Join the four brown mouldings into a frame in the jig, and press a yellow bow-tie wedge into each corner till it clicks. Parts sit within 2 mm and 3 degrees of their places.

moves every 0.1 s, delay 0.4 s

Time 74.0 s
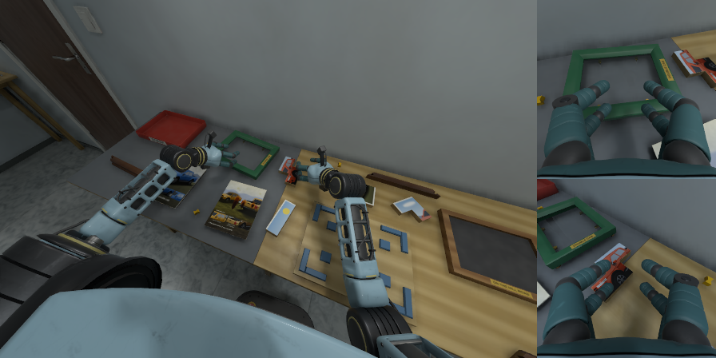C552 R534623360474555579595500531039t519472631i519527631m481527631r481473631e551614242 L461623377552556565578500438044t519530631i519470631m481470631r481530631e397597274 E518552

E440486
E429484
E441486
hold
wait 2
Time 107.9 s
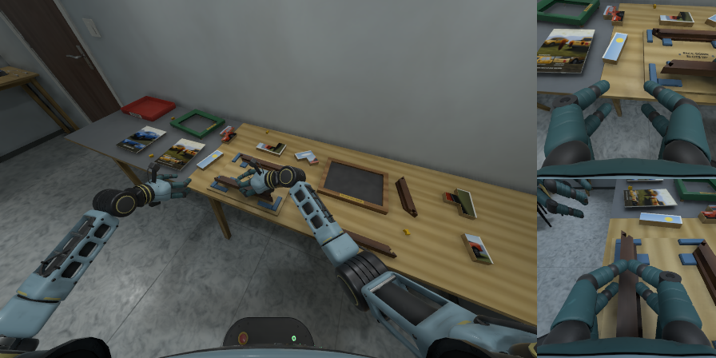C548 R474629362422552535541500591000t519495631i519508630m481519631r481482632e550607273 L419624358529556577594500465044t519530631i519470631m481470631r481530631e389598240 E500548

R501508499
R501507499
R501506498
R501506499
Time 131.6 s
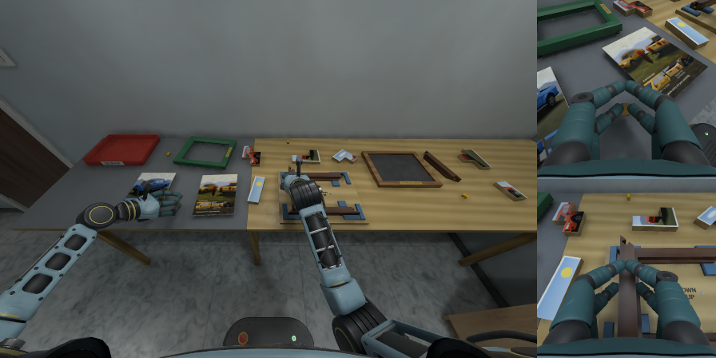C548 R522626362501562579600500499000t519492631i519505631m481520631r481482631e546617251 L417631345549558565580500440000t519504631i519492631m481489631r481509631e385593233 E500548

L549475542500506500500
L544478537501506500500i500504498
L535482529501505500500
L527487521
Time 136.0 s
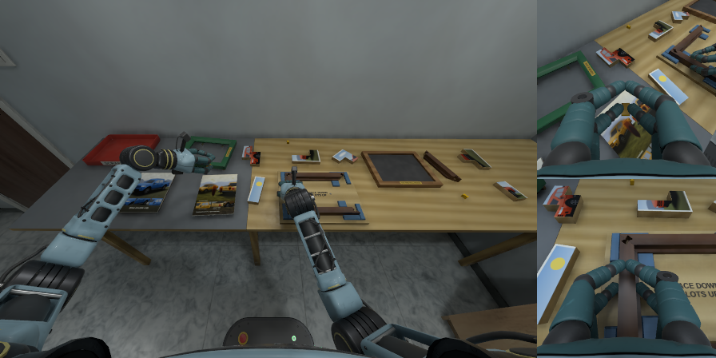C548 R520636362501563578600500499002t519490631i519508631m481520631r481481631e545617249 L446609371558558558571500429000t519504631i519491630m481489631r481509631e395593267 E500548

hold
hold
hold
R501488499t500496500i500504500m500504500r500496500e502500504
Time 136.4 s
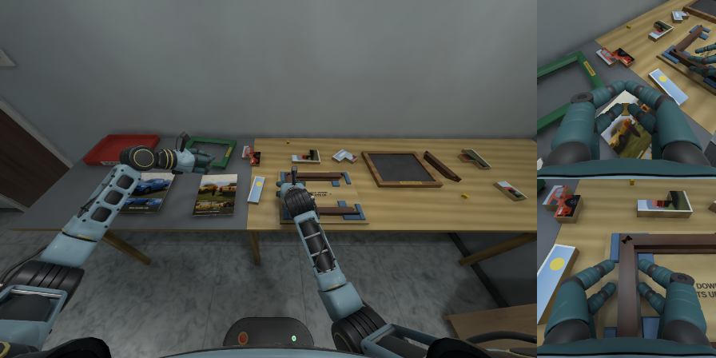C548 R520636362501563578600500499030t519477631i519523631m481524631r481476631e545617249 L446609371558558558571500429000t519504631i519491630m481489631r481509631e395593267 E500548

R503476499e502499507
R513465501501499501500m500503500
R527465504501498501500
R548474508502497501500
R563487511503496500500
R574496512503496500500e546501503
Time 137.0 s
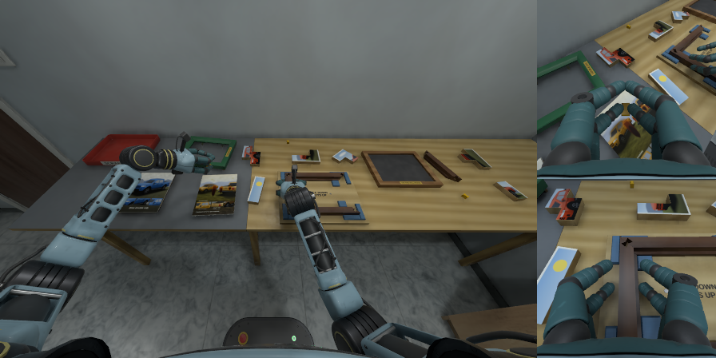C548 R520632362501562578600500499037t519474631i519526631m481527631r481474631e545617249 L446609371558558558571500429000t519504631i519491630m481489631r481509631e395593267 E500548

R577500513503495500500e550498503
R577499513503495500500e551495503
R577500513503495500500e549492503
R577500512503496500500e548489504
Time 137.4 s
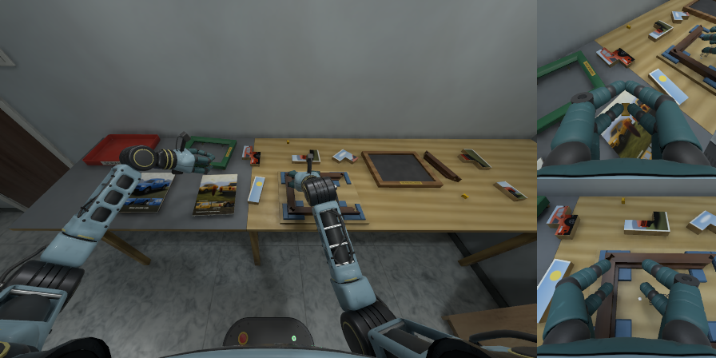C548 R533623365498561579600501502039t519472631i519528631m481528631r481472631e552618252 L446609371558558558571500429000t519504631i519491630m481489631r481509631e395593267 E500548

R577499513504496501500
R576499513504495501500
R574500512503495501500
R568500511503496500500
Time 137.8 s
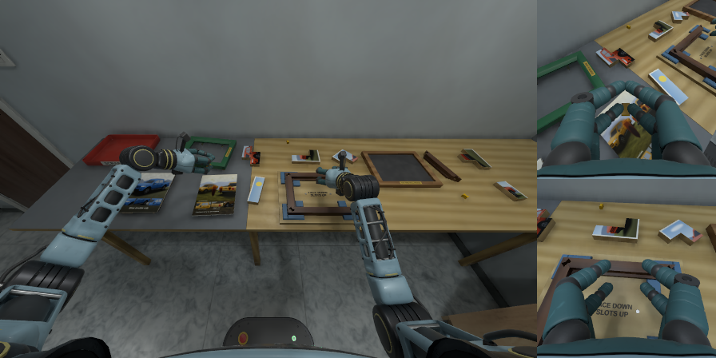C548 R562624370493558581600500509040t519472631i519528631m481528631r481472631e573616253 L446609371558558558571500429000t519504631i519491630m481489631r481509631e395593267 E500548

R559499509503497500500
R547499507
R534499504501498500500
R520499502501499500500
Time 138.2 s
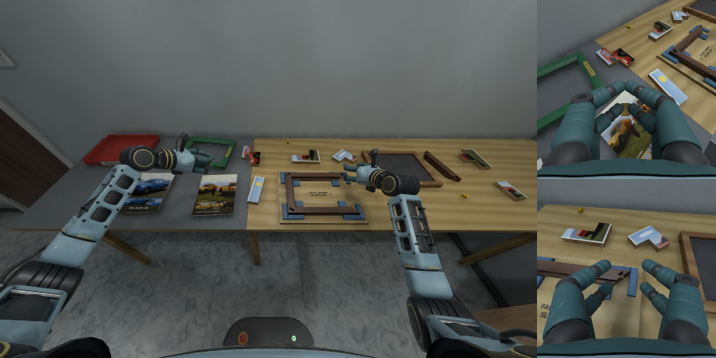C548 R585624374488555582599501514040t519472631i519528631m481528631r481472631e584611254 L446609371558558558571500429000t519504631i519491630m481489631r481509631e394593267 E500548

hold
R502499500 Li500503498
hold
Lt500499499
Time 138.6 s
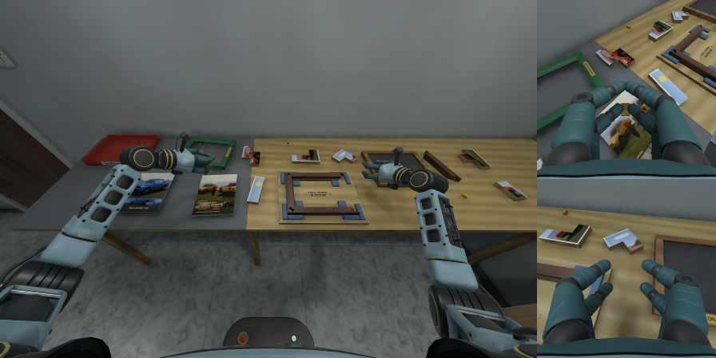C548 R603624377485553583598501517040t519472631i519528631m481528631r481472631e592606257 L446609371558558558571500429000t519504631i519491630m481489631r481509631e394593266 E500548

Li500503499
hold
R499499499 Lt500498499
R498499499
hold
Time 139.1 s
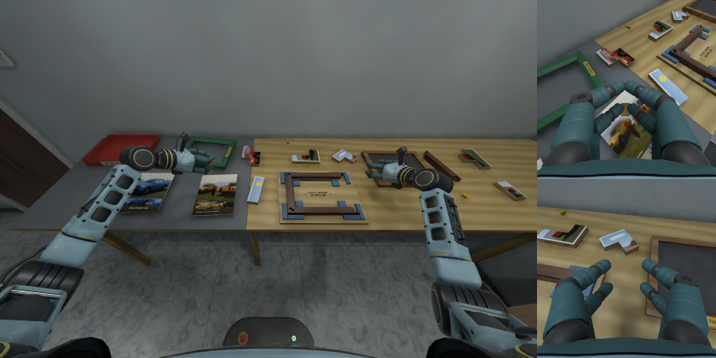C548 R605624377485553583598501518040t519472631i519528631m481528631r481472631e593605258 L446609371558558558571500429000t519505630i519491630m481489631r481509631e394593266 E500548

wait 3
Li500504499 B501495500
B503486500
B505475499
B507465499
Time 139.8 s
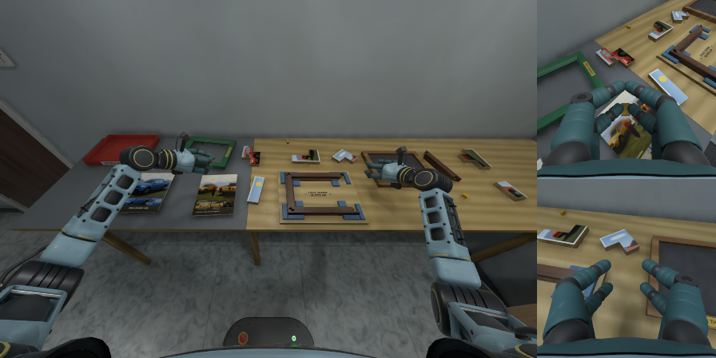C548 R605624377485553583598501518040t519472631i519528631m481528631r481472631e592605258 L446609371558558558571500429000t519505630i519491630m481489631r481509631e394593266 E500548

B508456499
B510449499
B511442498
B512437498
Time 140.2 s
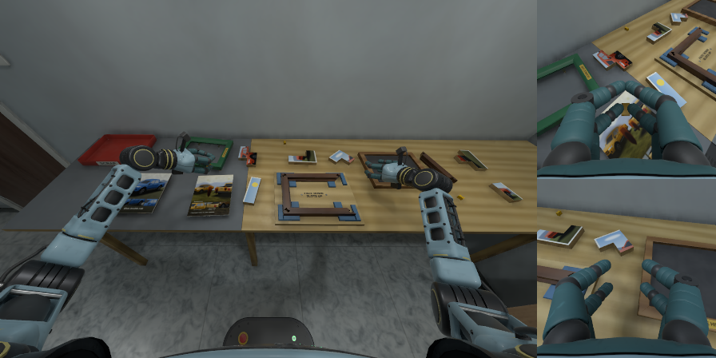C548 R605623377485553583598500518040t519472631i519528631m481528631r481472631e592605258 L447609371558558558571500429000t519505630i519492630m481489631r481509631e394593266 E500548

R501500499 B513433499
B514431499
B514430498
B513431498
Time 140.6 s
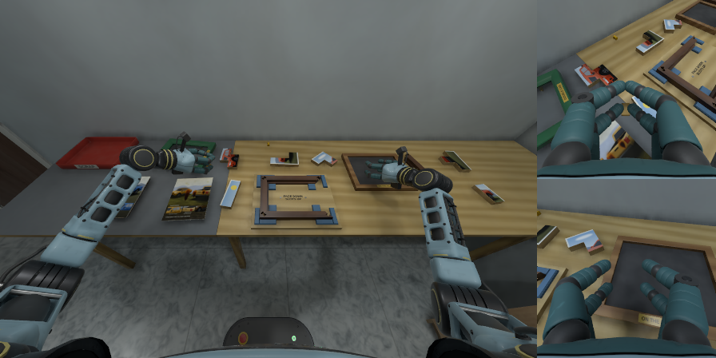C548 R605624377485553583598500518040t519472631i519528631m481528631r481472631e593605258 L446609371558558558571500429000t519505630i519492630m481489631r481509631e395593267 E500548

B513434498
B512439498
B511445498
B509452499
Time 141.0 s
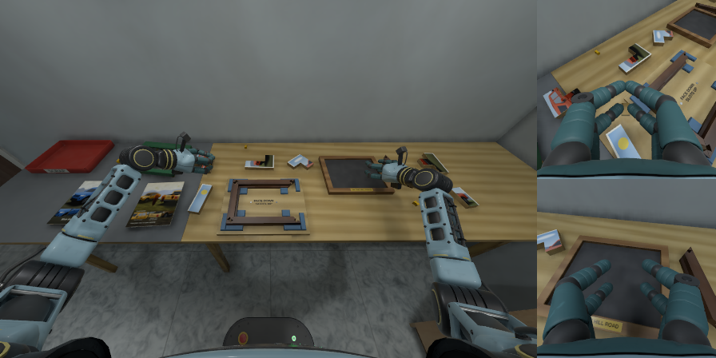C548 R605624377484553583598501518040t519472631i519528631m481528631r481472631e592605258 L446609371557558558571500429000t519505630i519492630m481489631r481509631e394593266 E500548

B508460499
B506469499
Li500503499 B504479500
B502490500
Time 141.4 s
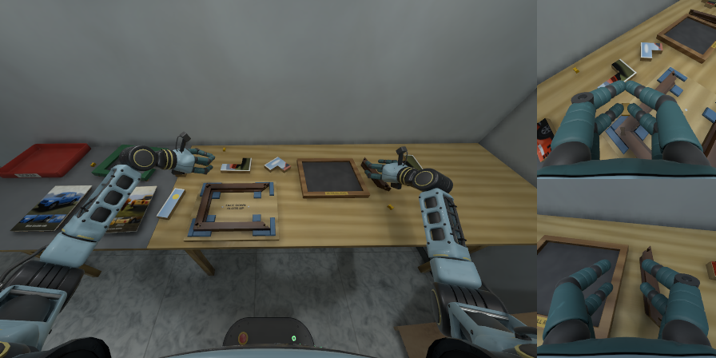C548 R604624377484553583598501518040t519472631i519528631m481528631r481472631e589605257 L446609371557558558571501429000t519505630i519492630m481489631r481509631e391593266 E500548

hold
hold
hold
hold
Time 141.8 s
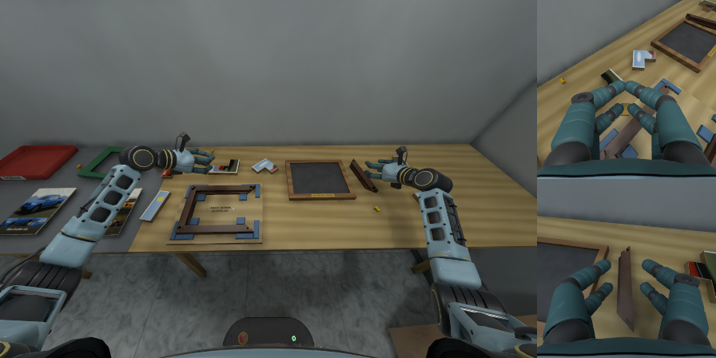C548 R604624377484553583598501518040t519472631i519528631m481528631r481472631e591605258 L445609371557558558571501429000t519505630i519492631m481489631r481509631e393593266 E500548

hold
hold
hold
hold
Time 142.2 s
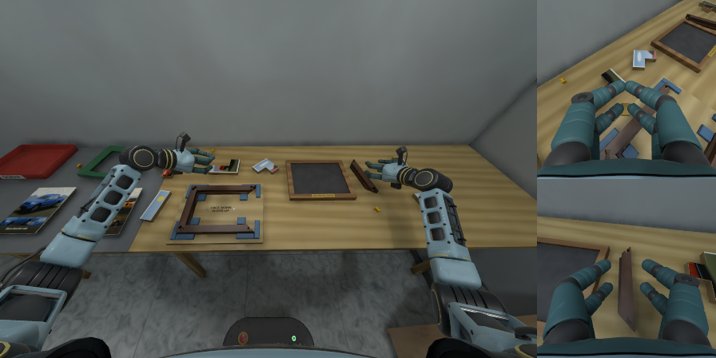C548 R605624377485553583598500518040t519472631i519528631m481528631r481472631e593605258 L446609371558558558571500429000t519505630i519492631m481489631r481509631e395593267 E500548

hold
hold
hold
hold
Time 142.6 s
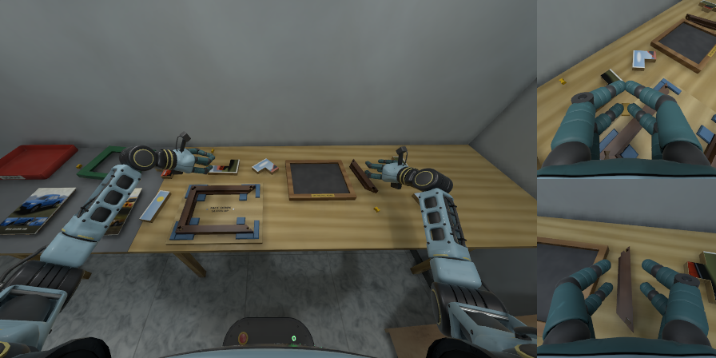C548 R605624377485553583598501518040t519472631i519528631m481528631r481472631e592605258 L446609371558558558571500429000t519505630i519492631m481489631r481509631e394593266 E500548

hold
R498506505
R496513512
R495520519
R494523521500499499500
R495523518
R496521512
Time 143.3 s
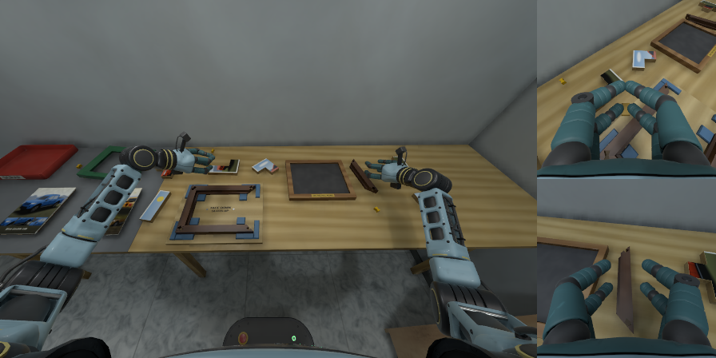C548 R605625378484553584598501518040t519472631i519528631m481528631r481472631e592605258 L446609371558558558571500429000t519505630i519492631m481489631r481509631e394593267 E500548

R498519506
R498517503
R500511501
hold
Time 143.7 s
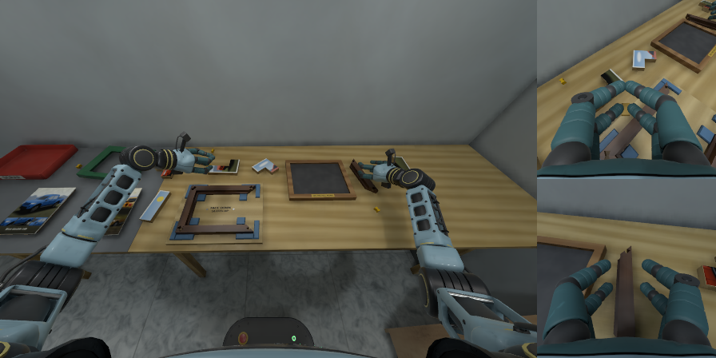C548 R603634385484553583598500519040t519472631i519528631m481528631r481472631e589603266 L446609371557558558571500429000t519505630i519492631m481489631r481509631e394593266 E500548

R500501499
Rt500505500i500495500m500495500r500505500
hold
Rt500505500r500505500
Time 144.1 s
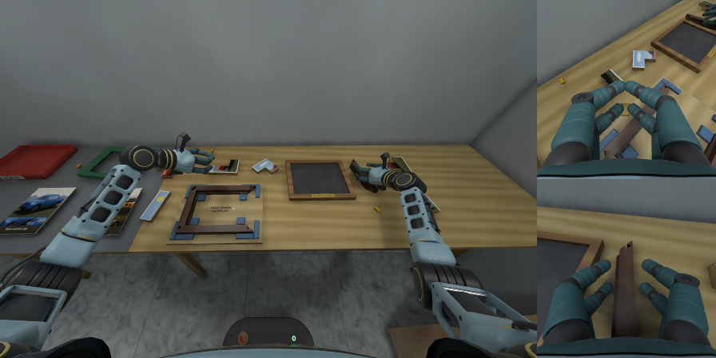C548 R602638386484553583598500519040t519472631i519528631m481528631r481472631e587603268 L446609371558558558571500429000t519505630i519492631m481489631r481509631e394593266 E500548

Rt500505500i500495500m500495500r500505500
Rt500505500i500495500m500495500r500505500
Rt500505500r500505500
Rt500505500i500495500m500495500r500505500
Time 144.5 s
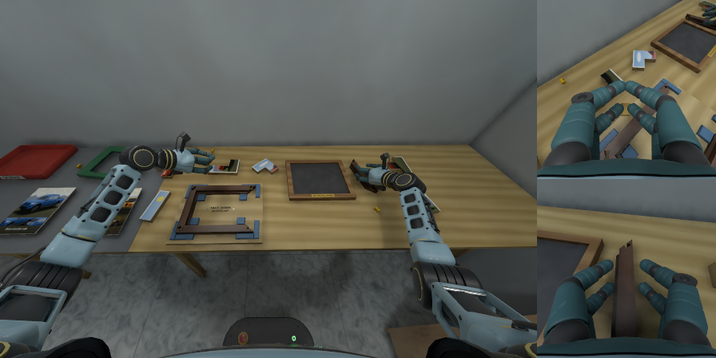C548 R602638386484553583598500519032t519476631i519524631m481524631r481476631e587603268 L446609371558558558571500429000t519505630i519492631m481489631r481509631e394593266 E500548

Rt500505500i500495500m500495500r500506500
Rt500505500m500501500r500501500
Rt500505500i500495500m500501500r500500499
Rt500505500i500495500r500500499
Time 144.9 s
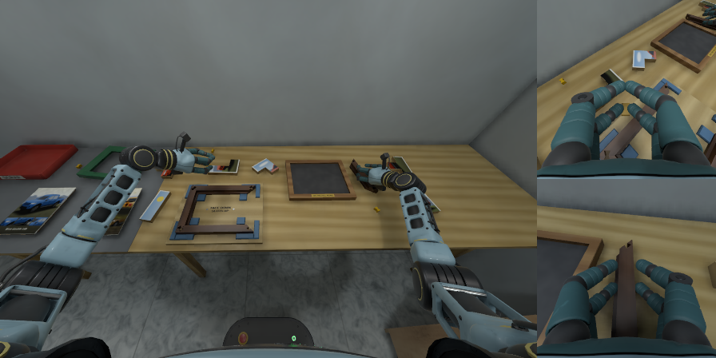C548 R602638386484553583598500519020t519483631i519519631m481520631r481480631e587603268 L446609371558558558571500429000t519505630i519492631m481489631r481509631e394593266 E500548

Rt500505500
Rt500505500i500495500
Rt500505500i500495500
Rt500505500
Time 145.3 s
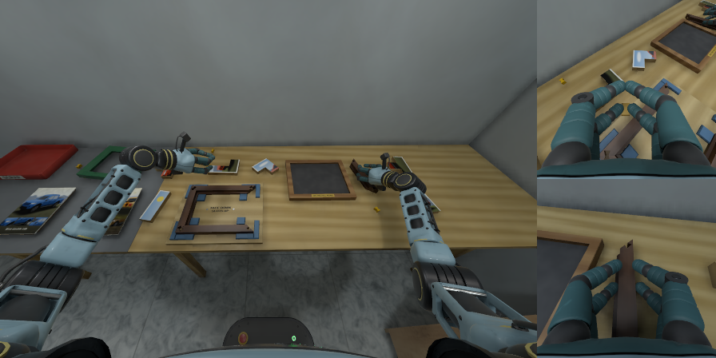C548 R602638386484553583598500519011t519488631i519514631m481520631r481480632e587603268 L446609371558558558571500429000t519505630i519492631m481489631r481509631e394593266 E500548

Rt500503500i500495500
Rt500501500i500499500m500498500r500502500
Rt500503498i500494497m500493498r500507498
Ri500495497r500506498
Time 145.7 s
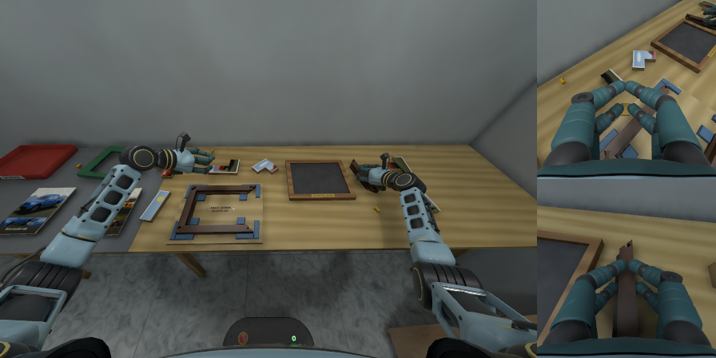C548 R602638386484553583598500519000t519494631i519509631m481521631r481480631e587603268 L446609371558558558571500429000t519505630i519492631m481489631r481509631e394593266 E500548

Rt500504498m500493498r500506498
Ri500495498
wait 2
R500488499
R499476499t500503499i500495498
R494462497
R486457494500501500500i500496498
R467466488500502500500
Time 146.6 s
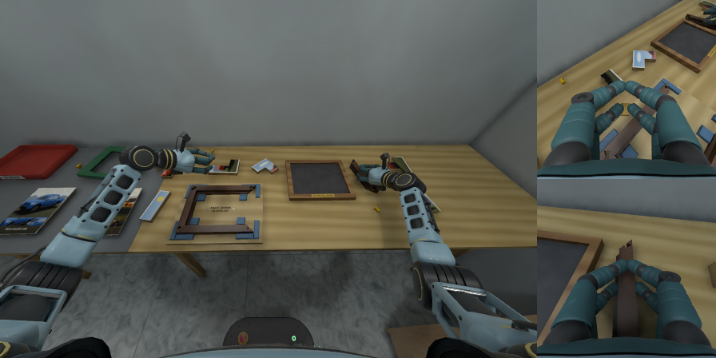C548 R602638386484553583598500519000t519495631i519508631m481519631r481482631e587603268 L446609371558558558571500429000t519505630i519492631m481489631r481509631e394593266 E500548

R449480482500504500500
R435493477500505500500t500502498
R430497475500505500500t500502498
R428500475500505501500t500502499
